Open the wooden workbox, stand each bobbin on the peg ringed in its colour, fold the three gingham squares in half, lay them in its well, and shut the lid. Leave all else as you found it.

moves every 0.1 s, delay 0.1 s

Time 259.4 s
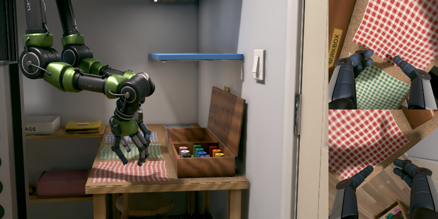C508 R472585565520597513589487456045t500469646i512530646m488530647e398509581 L470588623516598486410509458045t500531646i512470647m488469647e406506681

R497512508493481506500 L494508499506514505500
R497512508493481506500 L494508499506514505500
R497511508493481506500 L494507500506514505500
R497511508493480506500 L494507500507514505500
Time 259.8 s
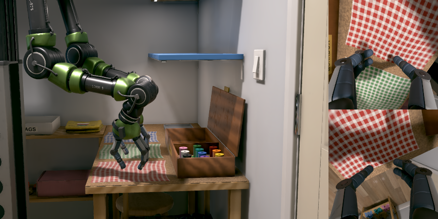C508 R471590567511599508597491478045t500469646i512530646m488530647e402509580 L468591623508599491404505474045t500531646i512470647m488469647e413504676

R496510508494480507500 L494507500507514505500
R496510508494481507500 L494507499507513505500
R497508507494484506500 L495506500506512504500
R497507506495487504500 L495505500504509503500
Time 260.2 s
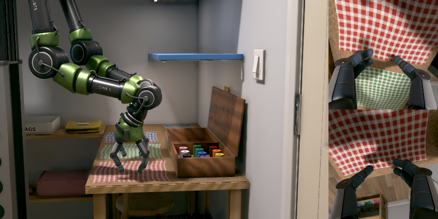C508 R470593569503600503600497496045t500469646i512530646m488530647e404508580 L467593623502600497401502487045t500531646i512470647m488469647e417501672

R498504504497491502500 L497502501503506502500
hold
hold
hold
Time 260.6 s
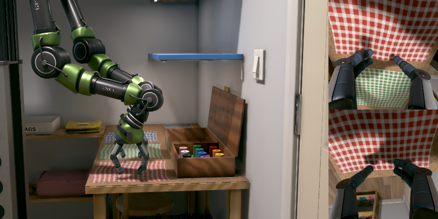C508 R469594570500600500600500506045t500469646i512530646m488530647e406508581 L466594623500600500400500494045t500531646i512470647m488469647e420499668

hold
R499499501 L499500500
hold
R499499502
R498499503
L499499501
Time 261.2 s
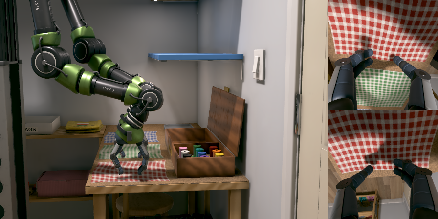C508 R469594570500600500600500506045t500469646i512530646m488530647e406508581 L466594623500600500400500494045t500531646i512470647m488469647e421499668

hold
hold
hold
R499503500 L500503501
R499507500 L501507501
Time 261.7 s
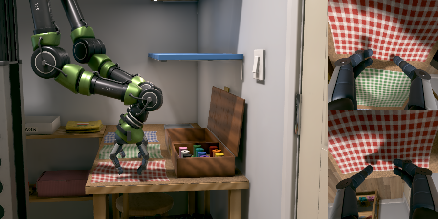C508 R469594571500600500600500506045t500469646i512530646m488530647e406508581 L466594623500600500400500494045t500531646i512470647m488469647e421499668

R499509500 L501509501
R499509500 L501509501
hold
hold
